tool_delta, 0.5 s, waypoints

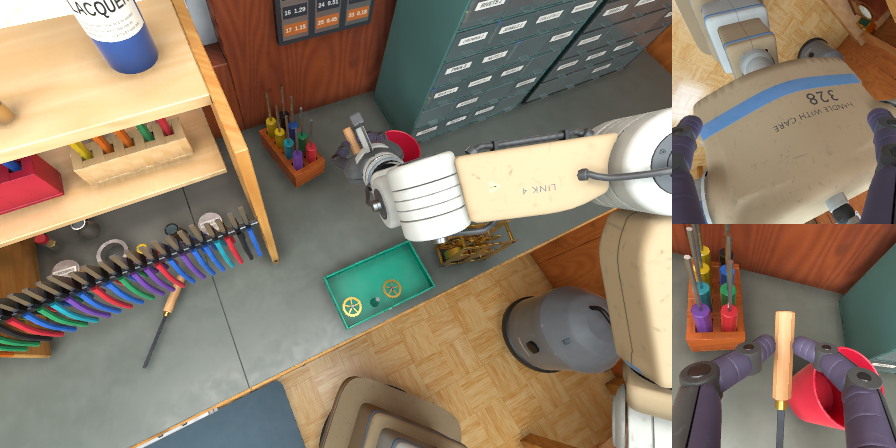R 70 492 372, -18 60 78, 87 -26 41, 11, tips 0 -14 146, 0 13 147. L 54 323 -324, 48 86 17, 35 -37 86, 126, tips 0 75 146, 0 -74 147. Camera 664, 7 92 39, 100 -8 0

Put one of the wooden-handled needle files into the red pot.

R566573531480536476489t500505498i500493498 L500500500500500500500
